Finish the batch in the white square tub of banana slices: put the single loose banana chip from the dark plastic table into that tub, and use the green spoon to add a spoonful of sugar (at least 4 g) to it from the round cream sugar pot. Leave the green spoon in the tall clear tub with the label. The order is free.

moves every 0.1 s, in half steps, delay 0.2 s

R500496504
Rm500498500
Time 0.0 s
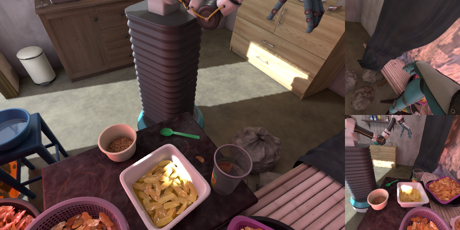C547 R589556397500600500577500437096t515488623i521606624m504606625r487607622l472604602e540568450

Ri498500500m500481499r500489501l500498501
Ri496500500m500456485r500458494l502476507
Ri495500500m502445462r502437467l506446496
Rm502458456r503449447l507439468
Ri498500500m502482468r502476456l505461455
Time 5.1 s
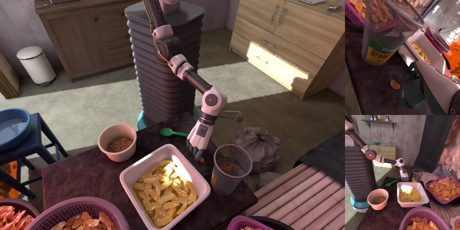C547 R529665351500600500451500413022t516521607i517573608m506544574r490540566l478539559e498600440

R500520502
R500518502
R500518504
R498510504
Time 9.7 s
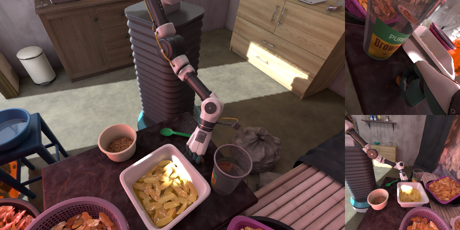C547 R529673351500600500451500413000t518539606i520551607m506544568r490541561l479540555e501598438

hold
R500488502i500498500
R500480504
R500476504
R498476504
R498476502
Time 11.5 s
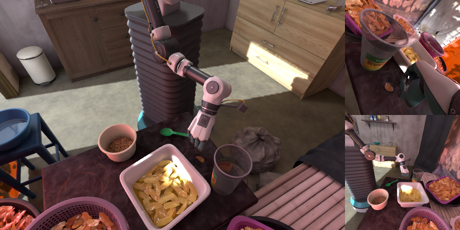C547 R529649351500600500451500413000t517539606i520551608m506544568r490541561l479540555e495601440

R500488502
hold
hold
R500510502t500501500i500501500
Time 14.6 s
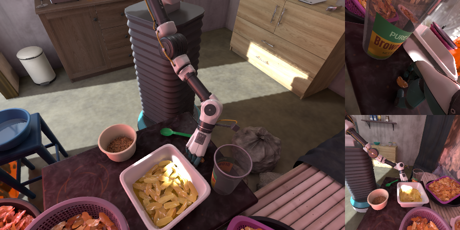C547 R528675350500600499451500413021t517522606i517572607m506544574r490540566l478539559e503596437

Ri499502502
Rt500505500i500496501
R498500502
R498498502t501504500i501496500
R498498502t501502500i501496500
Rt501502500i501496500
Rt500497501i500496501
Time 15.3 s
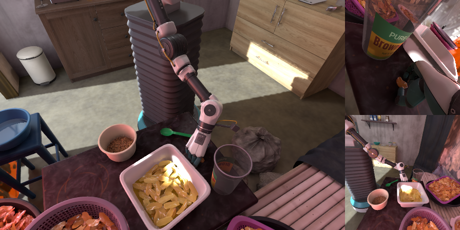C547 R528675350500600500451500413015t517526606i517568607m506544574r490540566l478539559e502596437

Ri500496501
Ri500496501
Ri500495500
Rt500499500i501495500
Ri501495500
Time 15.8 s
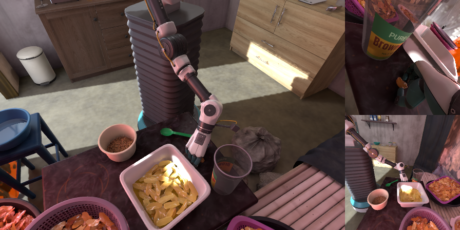C547 R528675350500600500451500413014t517524607i518562608m506544574r490540566l478539559e502596436

Ri501496501
Ri500496501
Rt500501500i499500500
Rt500504499i500499499m500500498r500501498l501500499
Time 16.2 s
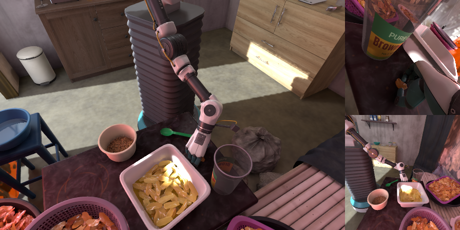C547 R528675350500600500451500413012t517524606i519557608m506544574r490540566l478539559e502596436

Rm500500497r500500497l501500497
Rt500504499i500497499m500500497
Rm500500497r500500497
Rm500500497r500500497l500500498
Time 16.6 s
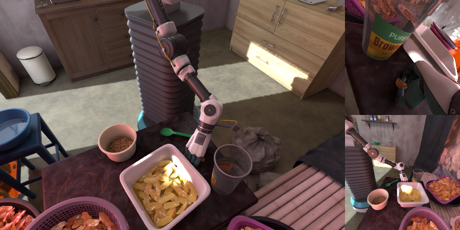C547 R528675350500600500451500413010t517525607i519557607m506544573r490540564l479539558e502596437

hold
Rm500500497r500501498l500501498
hold
hold
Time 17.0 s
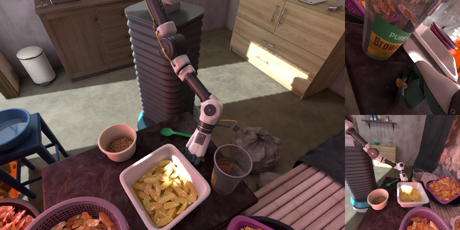C547 R528675350500600500451500413009t517526607i518557608m506544569r491540560l479540555e502596437

R498492504
R498484504
R498476504t500501499i501497499m500500499r499501499
R498474504r499501500
R498474504m500500501
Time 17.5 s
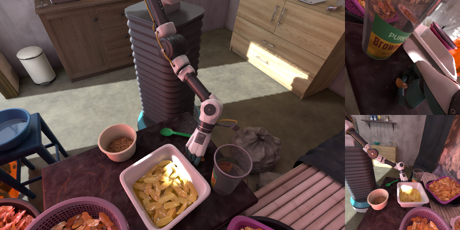C547 R528674350500600500451500413009t517526607i518557608m506544567r491541560l479540554e501597437

R500474504r500500501
R498474504i500498499l500500501
R498474502
R500468502
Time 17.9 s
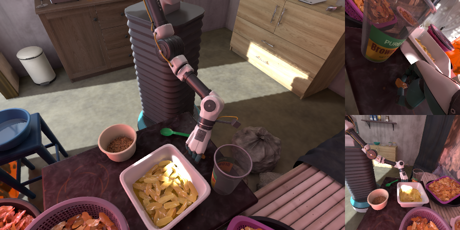C547 R528670351500600500451500413009t517526607i519556608m506544567r490542560l479540554e499599439

R500462502
R500450504
R500438502
R500426502
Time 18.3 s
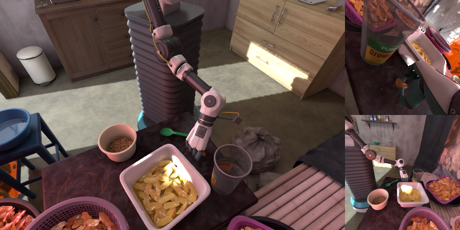C547 R528664351500600500451500413009t517526607i519557608m506544568r490542560l478540555e497600440

R498420502
R498430502
R500448502
R500472502
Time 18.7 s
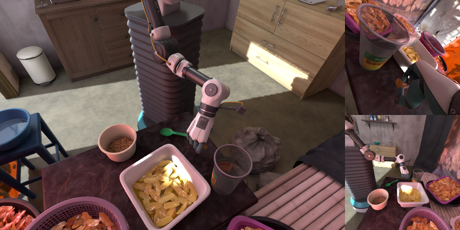C547 R528651351500600500451500413009t517526607i519557608m506544568r490542560l478540555e494601440

R500486502
hold
hold
hold
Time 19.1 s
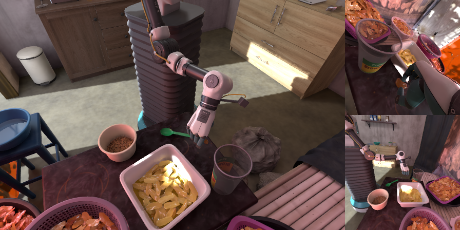C547 R528644351500600500451500413009t517526607i519557608m506544568r490542560l478540555e494601439

R485496491500490500500
R470494476500480500500
R447492457500466500500
R436492446500458498500
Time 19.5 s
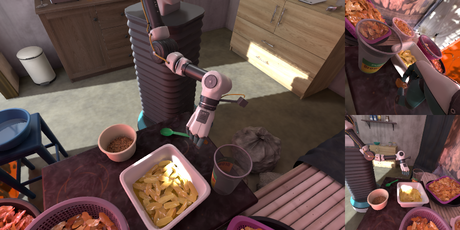C547 R526644349500600500455500411009t517526607i519557608m506544568r490542560l478540555e493601439

R428492440500452500500
R428490440500452500500
R428490440498450500500
R428490438498450498500
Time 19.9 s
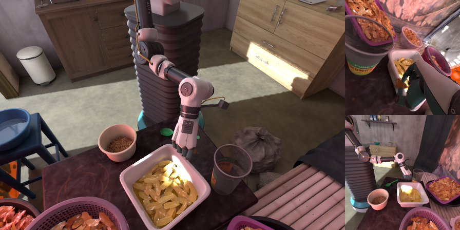C547 R513643338500600501483500402009t517526607i519557608m506544568r490542560l478540555e478600433

R428490440500450498500t499502498
R430492440500452500500i500497499m500500499r500500499l501500499
R441510450498460500500
R456532465498470500500t500502498
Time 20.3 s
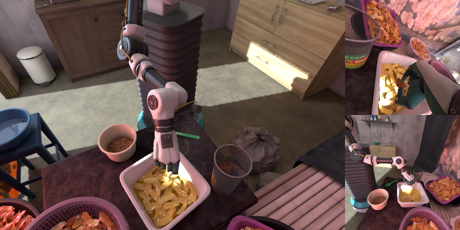C547 R499643326500600501517501402009t517526607i519557608m506544568r490542560l478540555e463593425

R475554484500484500500
R492560495500494500500
R500558504
R502544504
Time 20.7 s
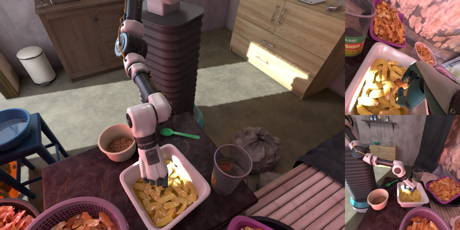C547 R491651318500600501535501406009t517526607i518557608m506544567r490541559l479540554e464587418

R500522504i500498499
R500504506t500501499
R498496506m500500501
Rr500500501
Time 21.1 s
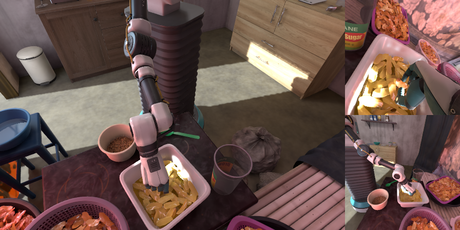C547 R491659318500600501535500406009t517526607i518557608m506544567r490541559l479540554e472585416

R500494504l500500501
hold
hold
Rt500501499i500499499
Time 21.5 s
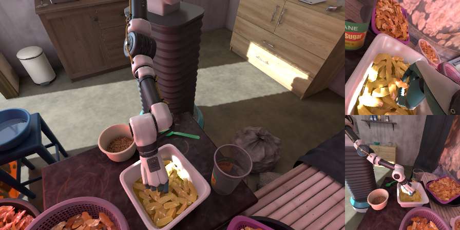C547 R491659318500600500535500406009t517526607i518557608m507544568r490541560l479540555e472585416

Rt499500500i500499500l500500499
Rt500498500i500502500
Rt499495500i499504500
Rt500493501i499512499m500500502r500500501l501500501
Rt500497500i499510500r500500502l501499503
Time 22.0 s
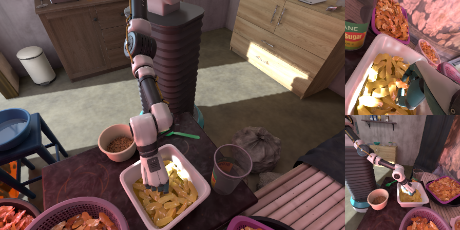C547 R491659318500600500535500406011t516525607i518558608m507544568r490541560l478540554e472585416

Rt501503500m500500505l500499504
Rt501505499r500500502l500499504
Rm500500504r500500502l500500502
Rr500500502l500500502
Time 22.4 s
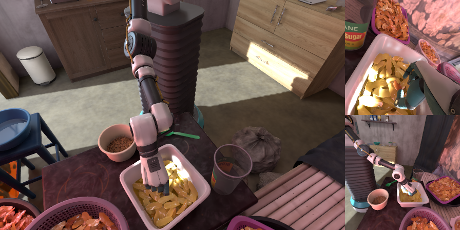C547 R491659318500600500535500406019t516522607i517569608m507544571r490541562l479539557e472585416

Rr500500502
hold
Rr500499501
hold
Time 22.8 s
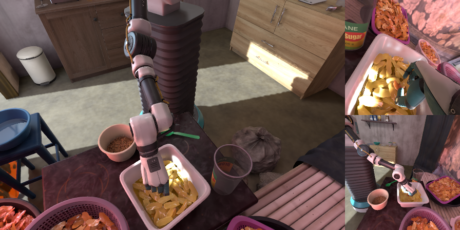C547 R491659318500600500535500406016t517525606i517569608m506544574r490541565l478539560e472585416

Rr500499501
R498494506
R499492508
hold
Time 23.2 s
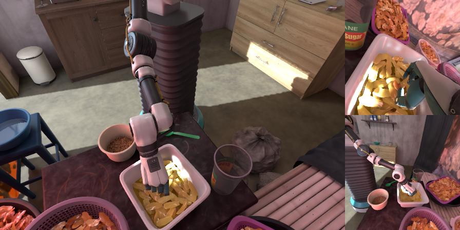C547 R491659318500600500535500406016t517525606i517569608m506544574r490540566l478539560e472585416

hold
hold
hold
hold
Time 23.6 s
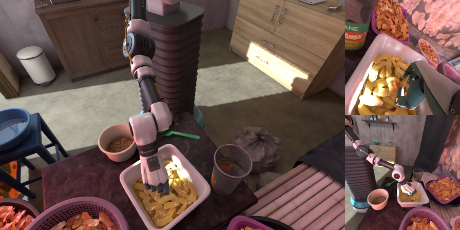C547 R491659319500600500535500406016t517525606i517569608m506544574r490540566l478539560e471585417

hold
hold
hold
hold
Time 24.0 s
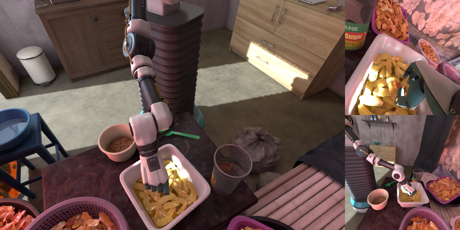C547 R491659319500600500535500406016t517525606i517569608m506544574r490540566l478539560e471585417

hold
hold
hold
hold
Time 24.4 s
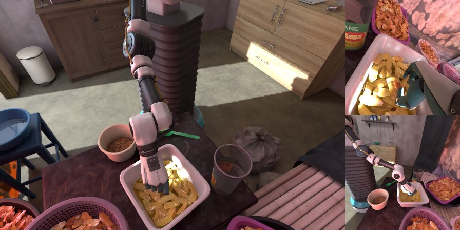C547 R491659319500600500535500406016t517525606i517569608m506544574r490540566l478539560e471585417

hold
hold
hold
hold
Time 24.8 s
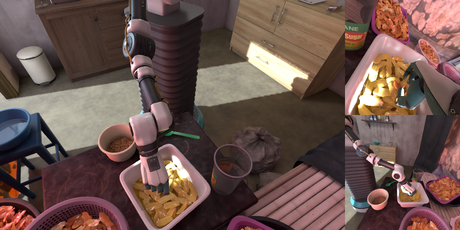C547 R491659319500600500535500406016t517525606i517569608m506544574r490540566l478539560e471585417

hold
hold
R502478506498498500500
R503458508498494500500
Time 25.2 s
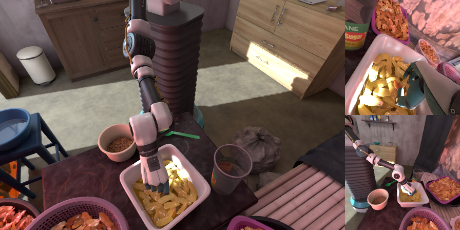C547 R491659319500600500535500406016t517525606i517569608m506544574r490540566l478539560e471585417

R505436512500492500500
R509424517500486500500
R516424527500474500500
R523436539500460500500
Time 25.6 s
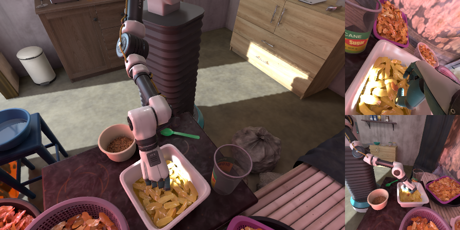C547 R492650320500600500538500408016t517525606i517569608m506544574r490540566l478539560e465587419

R527458548502450500500
R529474552502444500500
R529484552502442498500
R529486550500442498500
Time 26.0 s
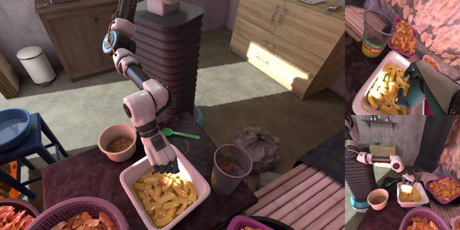C547 R496640327499600500562500422016t517525606i517569608m506544574r490540566l478539560e453586420

R527488550500444498500
R529490550500444500500
R529492550502444500500
R529494550502444500500
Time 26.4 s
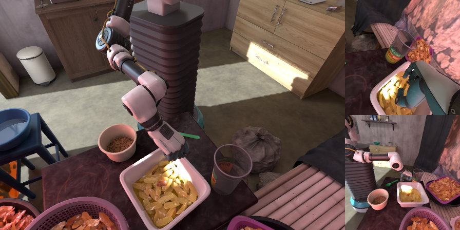C547 R502638337500600499588500452016t517525606i517569608m506544574r490540566l478539560e447583420

R529496552502444498500
R529500552500444498500
R529502550500444500500
R529504550500444500500
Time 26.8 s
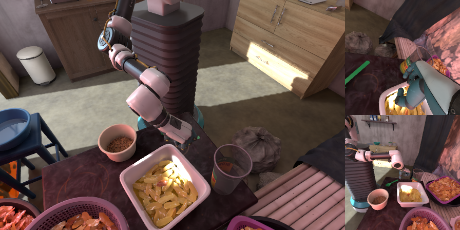C547 R508638347500600500599500489016t517525606i517569608m506544574r490540566l478539560e449583419

R527506550500444500500
R527510552500444500500
R527512550500444500500
R529514550500444502500
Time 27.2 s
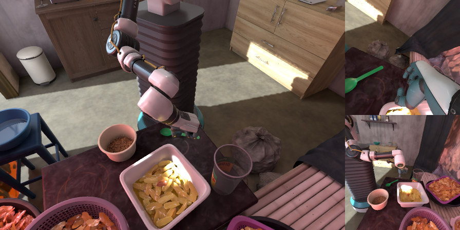C547 R514640357500600499596500529016t517525606i517569608m506544574r490540566l478539560e456585418

R529516550502444502500
R529518552502444502500
R527518552500446500500
R527518550500446500500
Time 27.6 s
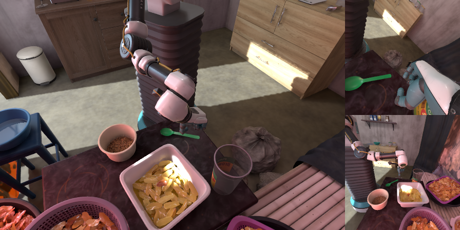C547 R520643366500600500578500563016t517525606i517569608m506544574r490540566l478539560e468588419

R523516543500454500500
R518512535500464500500
R509506521500480500500
hold
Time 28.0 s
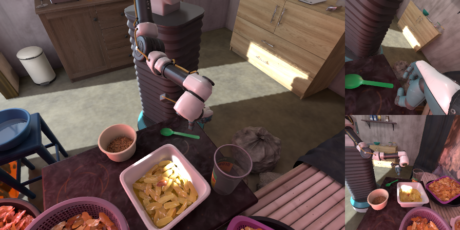C547 R525647375500600500552500586016t517525606i517569608m506544574r490540566l478539560e479590422

hold
hold
hold
hold
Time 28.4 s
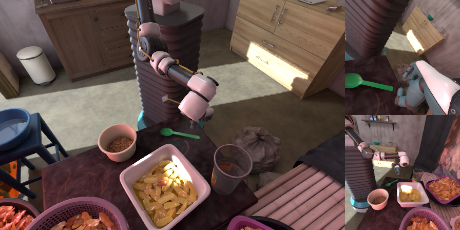C547 R526648377500600501546499589016t517525606i517569608m506544574r490540566l478539560e482591423

R500498500
hold
hold
R498496502
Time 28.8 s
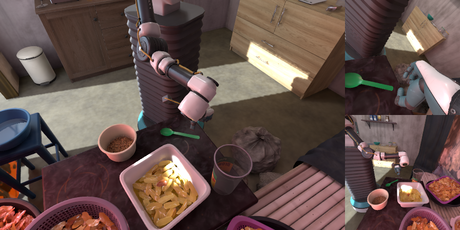C547 R526649376500600500546499589016t517525606i517569608m506544574r490540566l478539560e482591423

hold
hold
R500502504
R500516504e500518498
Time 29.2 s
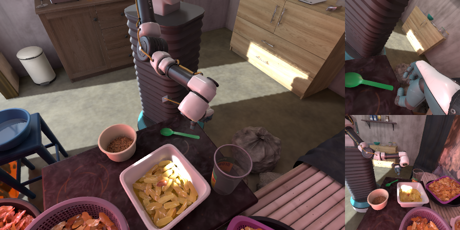C547 R526649376500600500546499589016t517525606i517569608m506544574r490540566l478539560e483591423

R500534504e500538498
R498548504e498552498
R500544500e498550496
R500534500e496548496
